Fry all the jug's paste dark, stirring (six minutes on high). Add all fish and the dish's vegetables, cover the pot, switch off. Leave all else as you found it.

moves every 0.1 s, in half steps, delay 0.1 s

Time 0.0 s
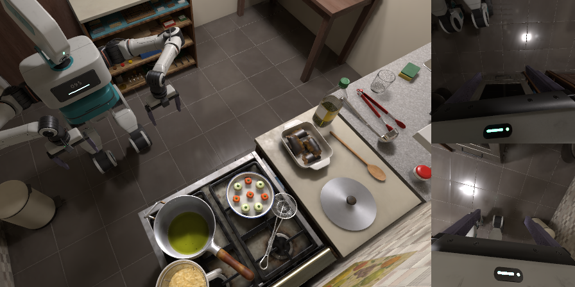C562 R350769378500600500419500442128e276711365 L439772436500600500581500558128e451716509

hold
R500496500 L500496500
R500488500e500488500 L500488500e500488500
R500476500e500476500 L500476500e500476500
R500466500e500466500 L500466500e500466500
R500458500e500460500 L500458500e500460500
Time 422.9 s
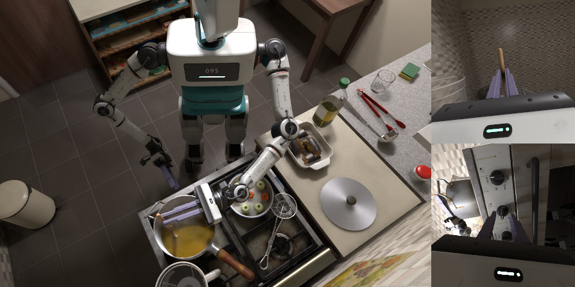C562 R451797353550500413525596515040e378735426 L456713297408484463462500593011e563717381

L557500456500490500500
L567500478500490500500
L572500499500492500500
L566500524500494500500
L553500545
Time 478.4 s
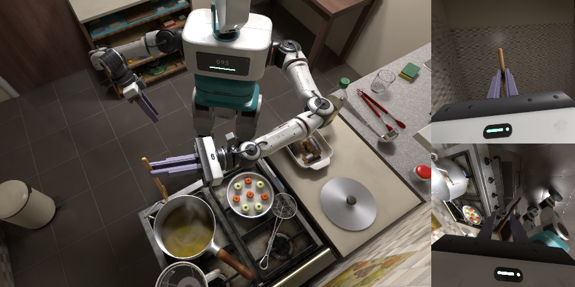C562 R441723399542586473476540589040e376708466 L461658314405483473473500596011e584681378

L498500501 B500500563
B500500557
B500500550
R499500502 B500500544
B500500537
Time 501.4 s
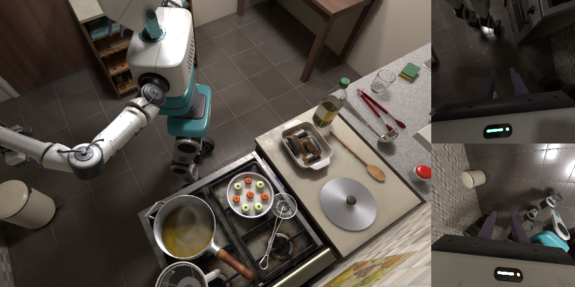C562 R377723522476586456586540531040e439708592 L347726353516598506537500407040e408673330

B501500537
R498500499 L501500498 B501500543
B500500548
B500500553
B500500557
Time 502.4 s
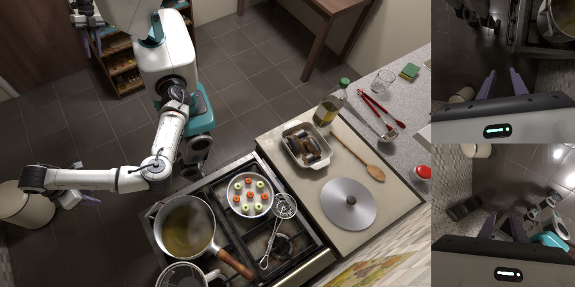C562 R358723485495586450568540562040e387708574 L396725318512598512570500428040e461673320

B500500578
B500500580
B500500581
B500500583
B500500584
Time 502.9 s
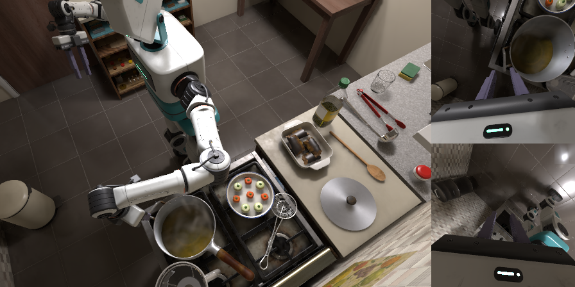C562 R354723454510586451547540579040e356708548 L441726306508598515588500452040e502673327

B500500584
B500500584
B500500584
B500500583
B500500582
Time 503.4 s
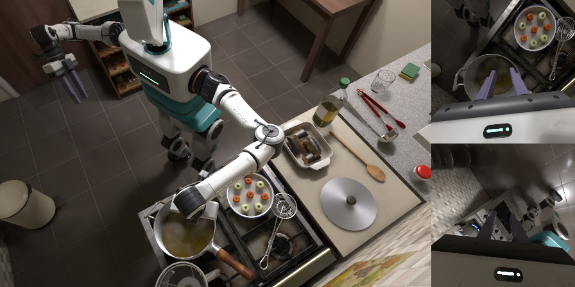C562 R360723421526586457519540590040e332708510 L490726308503598517598500483040e541673348

B500500580
B500500578
B500500576
B500500573
B500500570
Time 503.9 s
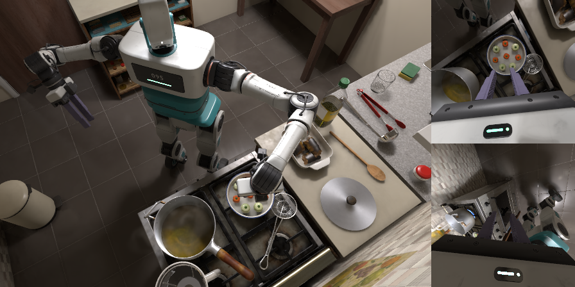C562 R375723393537586466491540591040e322708470 L533726324497598517599500513040e570673378

B500500567
B500500563
B500500558
B500500553
B500500549
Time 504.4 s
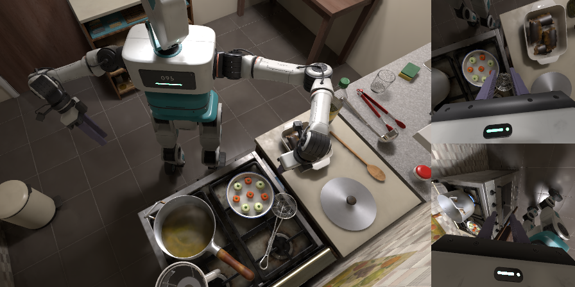C562 R394723374545586477468540586040e323708435 L564726347493598516593500538040e586673408

B500500545
B500500539
R499500502 L498498499 B500500533
B500500528
L498500499 B500500523
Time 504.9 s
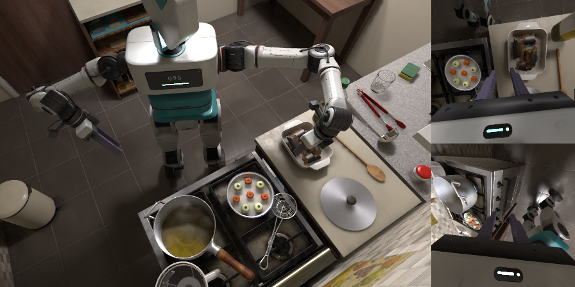C562 R408723365548586484455540580040e328708414 L580726366491598515585500552040e592673430

B500500517
L499500499 B500500510
B500500504
hold
hold
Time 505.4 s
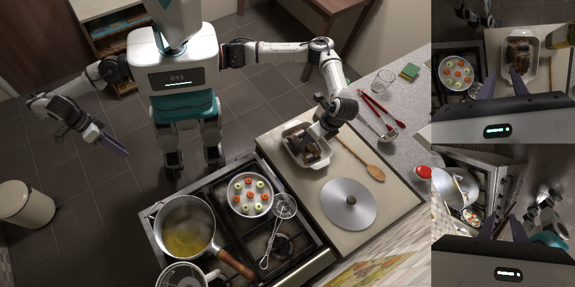C562 R413723362549586487450540577040e331708407 L585725373490598514582500557040e594673437

hold
hold
E489500
E472500
E459500
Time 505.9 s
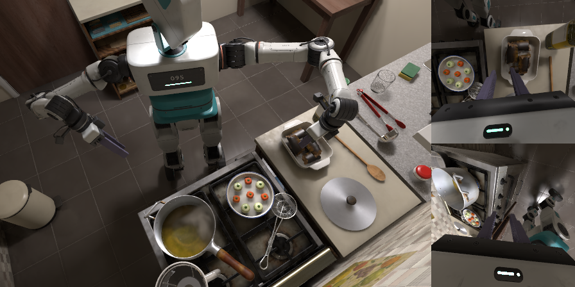C562 R413723362549586487450540577040e331708407 L585725373490598514582500557040e594673437

E463500
hold
hold
hold
hold
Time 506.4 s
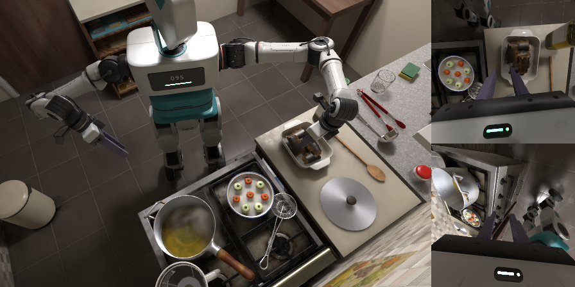C562 R413723362549586487450540577040e331708407 L585725373490598514582500557040e594673437

hold
hold
L500502500498500499528
L502510501494502494500
L503518502488506490500
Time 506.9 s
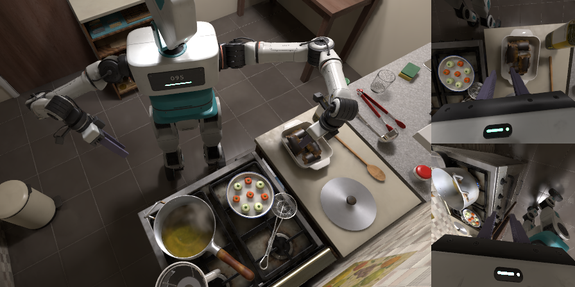C562 R413723362549586487450540577040e331708407 L585725373490598514582500557040e594673437

L508526505484508485500
L512534508481510481500
L517536511481510478500
L525536516482510476500
L536534526483510475500
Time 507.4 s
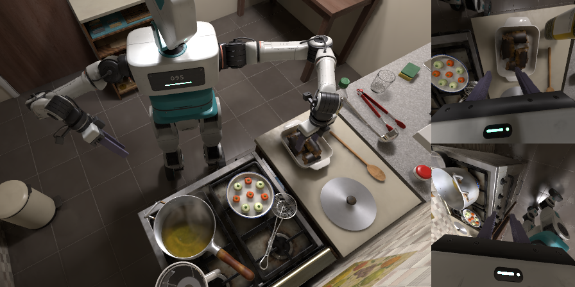C562 R413723362549586487450540577040e331708407 L587733374507600499586495551068e596680447

L542534534486510474500
L539532539486510474500
L532528540485510476500
L523522534484508480500
L516518527487508484500
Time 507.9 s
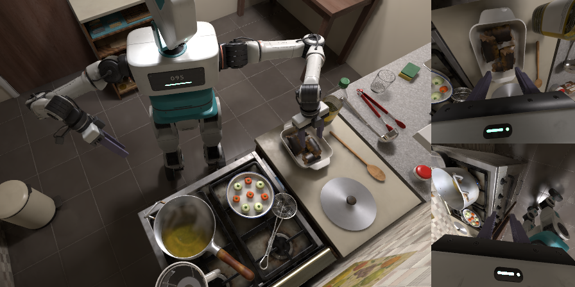C562 R413723362549586487450540577040e331708407 L596742382528595484588482544068e596694466

L509514520492506487500
L504510512494504491500e488526526
hold
hold
hold
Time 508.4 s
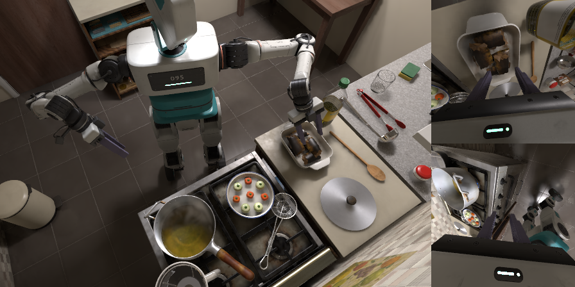C562 R413723362549586487450540577040e331708407 L599745388538588473588475541068e593702477

L506512499499492502500
L511526498499484502500
L519540493500486500500
L522550488500492500500
L519544489
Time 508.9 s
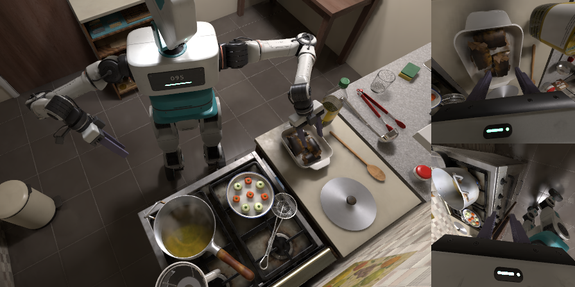C562 R413723362549586487450540577040e331708407 L602751387540589476584476549068e593700476

L514532493
L510524495
L508516495
L504510498
hold
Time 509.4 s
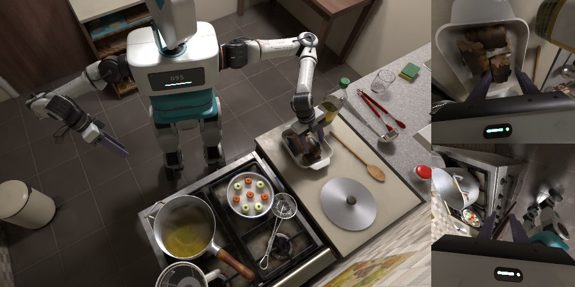C562 R413723362549586487450540577040e331708407 L606759385540589476583476550068e594699475

hold
L498498499500500500497
hold
L500500500
hold
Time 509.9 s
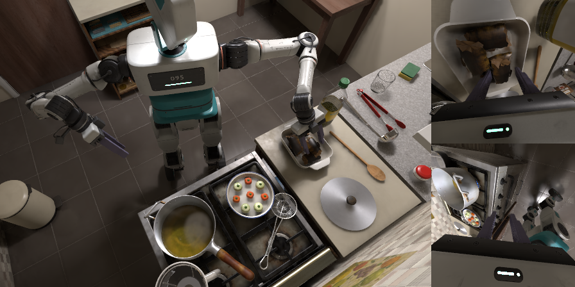C562 R413723362549586487450540577040e331708407 L606760385540589476583476550068e594699475

hold
L500500500500500500497
hold
L500500500500500500497
hold
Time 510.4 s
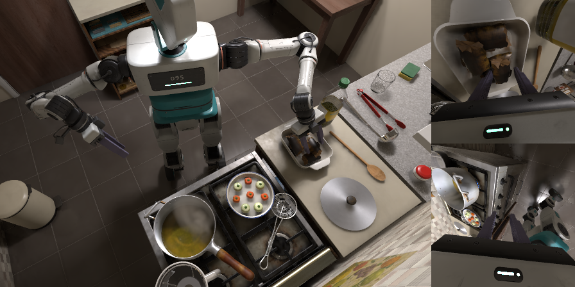C562 R413723362549586487450540577040e331708407 L606760385540589476583476550062e594699475

L500500500500500500497
hold
L500500500500500500497
hold
hold
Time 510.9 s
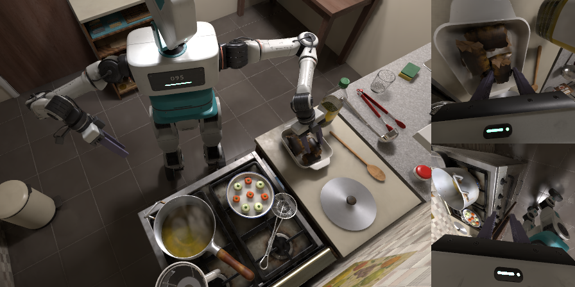C562 R413723362549586487450540577040e331708407 L606760385540589476583476550055e594699475

L500500500500500500497
hold
hold
hold
hold
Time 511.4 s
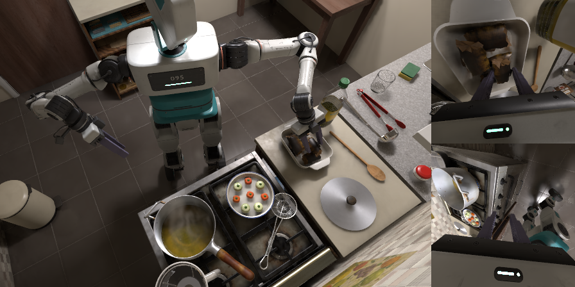C562 R413723362549586487450540577040e331708407 L606760385540589476583476550053e594699475

hold
L500490500
L500474500
L498448499
L492430495502504501500
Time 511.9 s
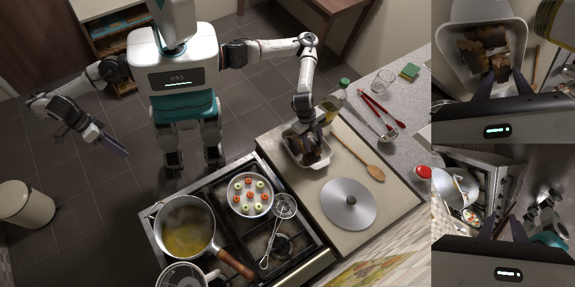C562 R413723362549586487450540577040e331708407 L606757385540589476583476550053e594699475

L463442476505514503500
L434464455510522507500
L416478443513526509500
L408484440513528509500
L406484439509528508500
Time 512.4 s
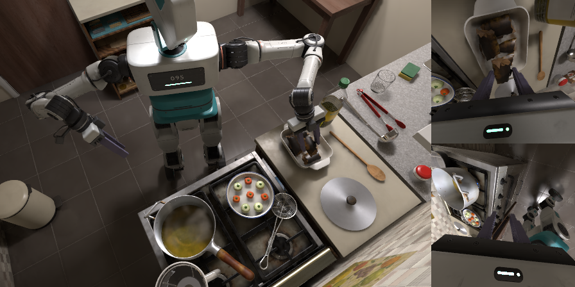C562 R413723362549586487450540577040e331708407 L593744377532592477591477535053e597691462

L406482439506526509500e493446415
L406482439505522508500e486442415
L407480437502522508500e480448418
L406480439502520508500e476458423
L408480440500518507500e469460423
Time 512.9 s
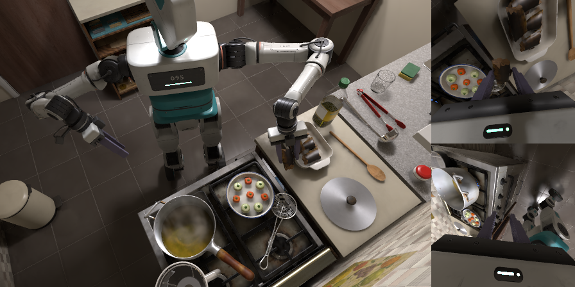C562 R413723362549586487450540577040e330708407 L567740360520595477598482511053e594676438

L407480437497516508500
L407480437496516507500
L409482438496514507500
L407482437495512508500
L407482437493512507500e452482438
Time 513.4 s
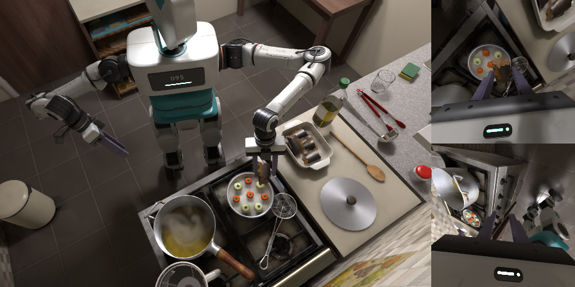C562 R413723362549586487450540577040e331708407 L542734342511596474599488497053e584667417

L407484437491512506500e447480442
L406486439491510506500
L406486439491510506500
L407488437491510506500
L407492437493508507500
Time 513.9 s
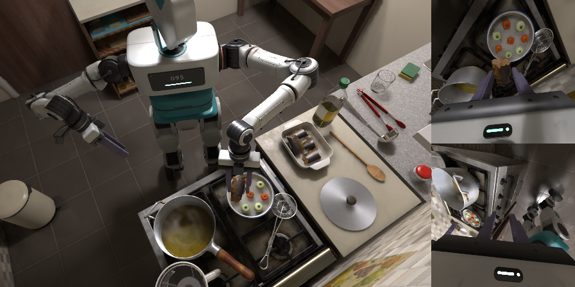C562 R413723362549586487450540577040e331708407 L516730325502594467599493487053e569663399

L406494436494508506500
L407496437492510505500
L406498439492510505500e422508459
L406502439494510506500e415512462
L407508437495512504500
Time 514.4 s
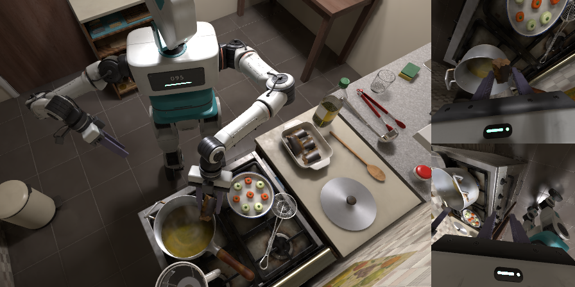C562 R413723362549586487450540577040e331708407 L492729310495593463598497480053e548665385

L412516441497512505500
L434538455498508503500
L461562468497506501500
L484582477
L495592485
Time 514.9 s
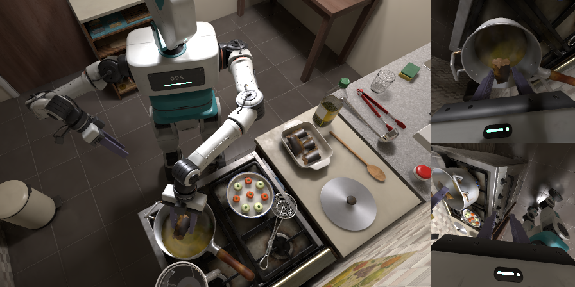C562 R413723362549586487450540577040e331708407 L470735295488592462596500471053e526674378

L499592490
L500582493
L501558496
L501536498
L502518501
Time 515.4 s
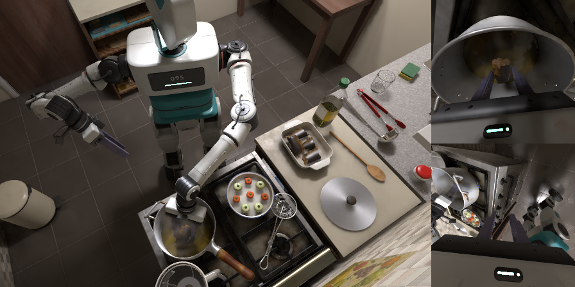C562 R413723362549586487450540577040e331708407 L468760292488591461595500470053e523687376

hold
hold
hold
hold
hold
